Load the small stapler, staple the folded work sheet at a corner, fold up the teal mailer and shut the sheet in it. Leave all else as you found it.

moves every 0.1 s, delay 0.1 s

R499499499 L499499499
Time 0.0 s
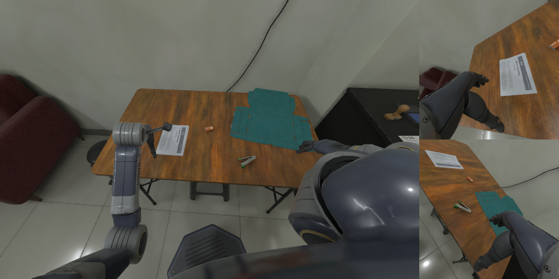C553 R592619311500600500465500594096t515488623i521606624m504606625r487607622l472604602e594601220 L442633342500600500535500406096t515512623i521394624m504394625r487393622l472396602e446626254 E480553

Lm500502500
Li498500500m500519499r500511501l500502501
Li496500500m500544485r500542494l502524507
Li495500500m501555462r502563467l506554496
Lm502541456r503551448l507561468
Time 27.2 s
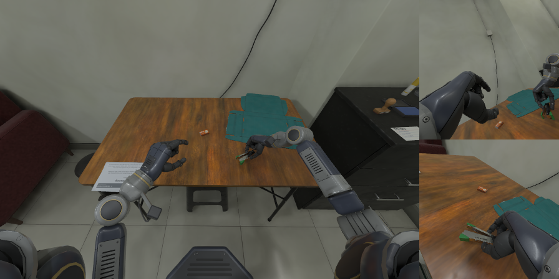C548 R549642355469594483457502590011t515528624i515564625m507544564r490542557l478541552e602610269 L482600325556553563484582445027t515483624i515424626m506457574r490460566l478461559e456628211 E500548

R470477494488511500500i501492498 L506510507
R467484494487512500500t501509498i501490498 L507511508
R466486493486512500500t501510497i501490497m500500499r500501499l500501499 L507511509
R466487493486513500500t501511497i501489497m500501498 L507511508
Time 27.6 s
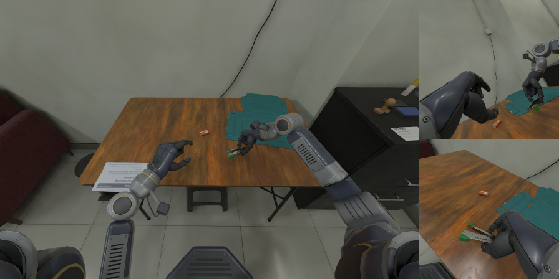C548 R536632353466589472472519594011t515528625i515564626m507544565r490542558l478541553e602605278 L485605329556554563484582445027t515483624i515424626m506457574r490460566l478461559e454628212 E500548

R467487494487513499500r500501498e488487526 L508511507
R467487493487512499500e486486526 L507510507
R468488493486512500500e483487525 L506509507
R468488493486513500500t501508498i502491498l500500499 L505508506
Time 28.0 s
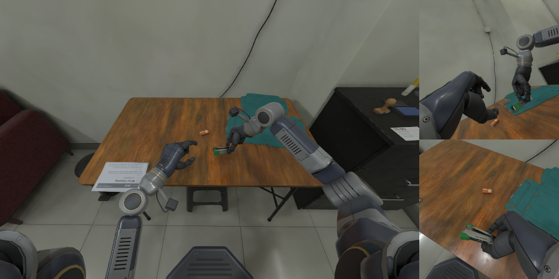C548 R520626349459582459493541591010t516529624i515563625m507545563r490543556l478542551e595598292 L489610333556553563484582445027t515483624i515424626m506457574r490460566l478461559e453629215 E500548

R469488493487512500500t501509498i502490497 L505507505
R474490494489510500500t500506499i501493498l501500500 L505506504
R480492495492508500500t501507499i501492498 L504505503
R489495496496504500500t500507498i500494498m500500501r500500501 L502503501
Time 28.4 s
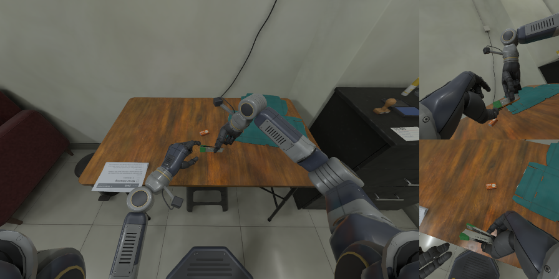C548 R508622346453575453507556583011t516528625i515563625m507545563r490543556l478542551e587594299 L492613336556553563485582445027t515483624i515424626m506457574r490460566l478461559e453630217 E500548

R496498498499501500500t500505499i500496499m500499502r500499502l500499502
Rm500499503r500499503
Ri501494499m500499503l500499502
Rl501500502
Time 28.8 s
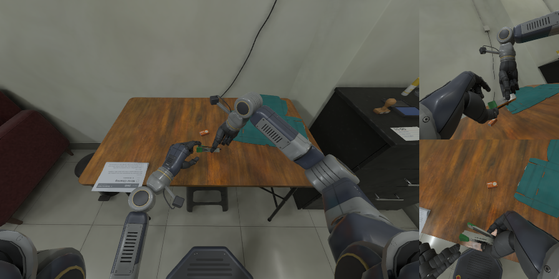C548 R507621346452574453507557582012t515528625i515565626m507544566r490542559l478540553e586594300 L492613336556553563484582445027t515483624i515424626m506457574r490460566l478461559e452630217 E500548

hold
R500499499 L501501501500499499500
L505507506499497496500
L509512510498496493500
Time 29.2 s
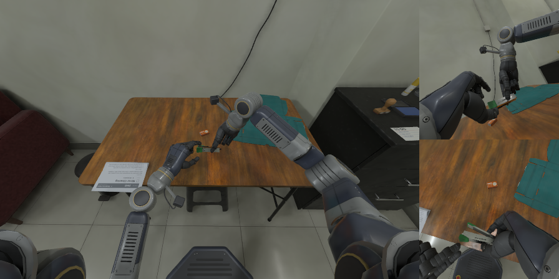C548 R507621346452574453507557582012t515528625i515565626m507544567r490542559l479541554e586594300 L493615337556552564488582444027t515483624i515424626m506457574r490460566l478461559e452630217 E500548

L511513511499496494500
L510512510499497496500
L509509509
L507506508
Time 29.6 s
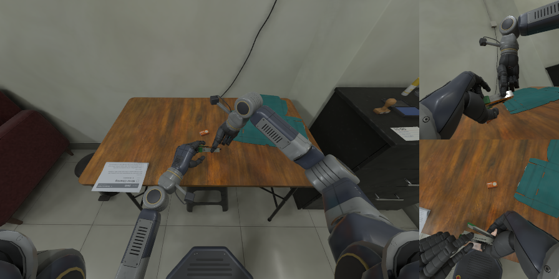C548 R507621346452574453507557582012t515528625i515565626m507544567r490542559l479541554e586594300 L497620342557550565496581442027t515483624i515424626m506457574r490460566l478461559e451631220 E500548

L504503504
hold
hold
Lt500498500i500502500
Lt500494500i500506500
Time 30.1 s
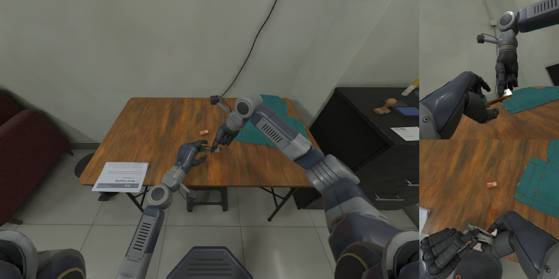C548 R507621346452574453507557582012t516528625i515565626m507544567r490542559l479541554e586594300 L498621343557550565496581442027t515482624i515424626m506457574r490460566l478461559e451632222 E500548

hold
Lt500495500i500506500
Lt500496500i500506500
Lt500496500i500506500
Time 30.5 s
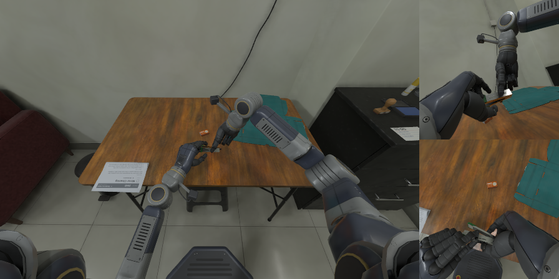C548 R507621346452574453507557582012t516528625i515565626m507544567r490542559l479541554e586594299 L498621343557550565496581442017t515476624i515431626m506457574r490460566l478461559e451632222 E500548

Lt500496500i500506500
Lt500496500i500506500
Lt500496500i500507500
Lt500496500i501507500
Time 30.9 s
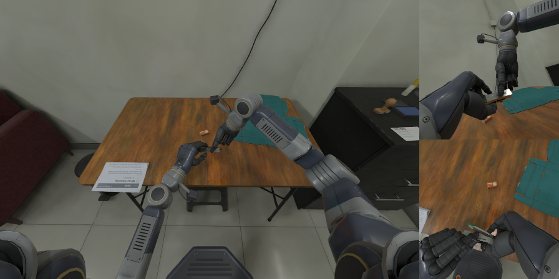C548 R507621346452574453507557582012t516528625i515565626m507544567r490542559l479541554e586594299 L498621343557550565496581442009t515471624i515438626m506457574r490460566l478461559e451632222 E500548

Lt500496500i501507500
Lt500499500i501503499
Lt500495498i501507497m500500499
Lt501490497i502511496m500500497r500500497l501500498
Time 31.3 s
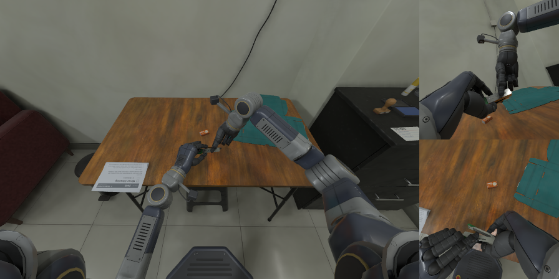C548 R507621346452574453507557582012t515528625i515565626m507544567r490542559l479541554e586594300 L498621343557550565496581442006t515471625i516441626m506457574r490460566l478461559e451632222 E500548

Lt501488496i502513495
Lm500500497l501499497
Lm500500497r500500497
Lm500500497l500500498
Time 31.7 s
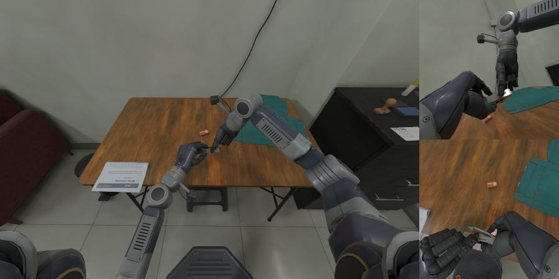C548 R507621346452574453507557582012t515528625i515565626m507544567r490542559l479541554e586594299 L498621343557550565496581442005t516469624i516442625m506456571r490460562l479460556e451632222 E500548

Lm500500497r500500497l500500498
hold
Lm500500497r500500497l500499498
hold
Lm500500497r499499498l500499498
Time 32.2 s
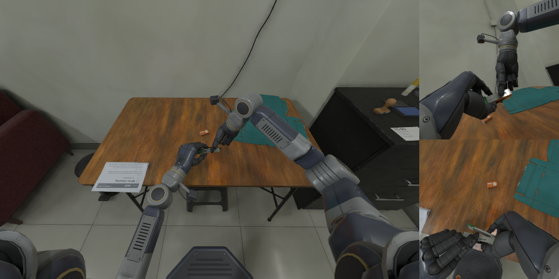C548 R507621346452574453507557582012t515528625i515565626m507544567r490542559l479541554e586594299 L498621343557550565496581442005t516469624i516442625m506456567r491460559l479460554e451632222 E500548

Rt502505499m500500501r500500501
Rt500502499i500497499 Lm500499497r500499499l500499498
Rt500499500i500501500m500500499r500500499
Rt500499500i500502500m500500499r500500499 Lr500499499
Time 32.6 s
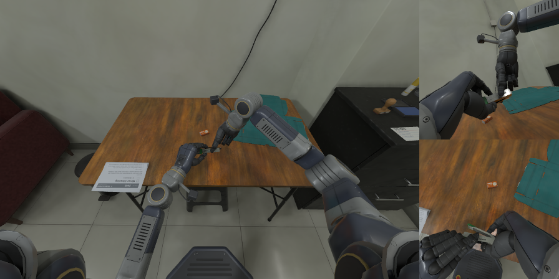C548 R507621346452574453507557582013t515527625i515565626m507544567r490542560l479541554e586594299 L498621343557550565496581442005t516469624i516442625m506456564r490459557l478459552e451632222 E500548

Rt500498500i500503500
Rt500496500i500504500
Rt500492500i500508500m500500502r500500502l500499501 Li501511496r500499499
Ri500508500m500499504l500499503
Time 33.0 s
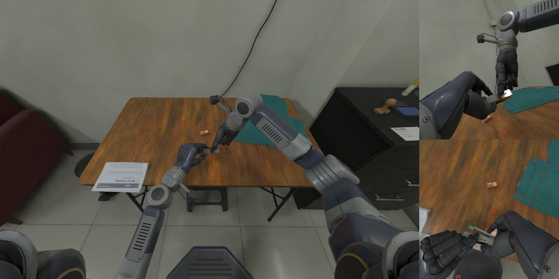C548 R507621346452574453507557582018t515524625i515569626m507544566r490542559l479541554e586594300 L498621343557550565496581442006t515470624i516443625m506455563r490458556l478458551e451632222 E500548

Rm499500506l500499504
Ri500502500m499500505r500500502
hold
Rm500500502r500500502l500500501
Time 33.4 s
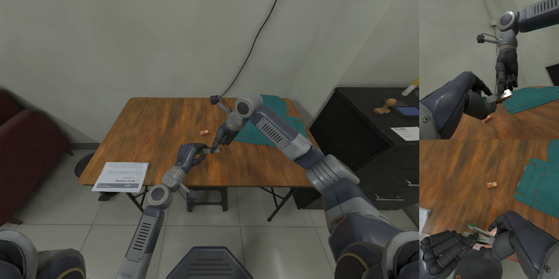C548 R507621346452574453507557582027t515518625i515576626m506543573r490542562l478539558e586594299 L498621343557550565496581442006t515470624i516443625m506455563r490457556l478458551e451632222 E500548

Rr500500502
hold
Rl501500501
Rr500499501
hold
Rr500499501 Lt503488497
Rr500499501
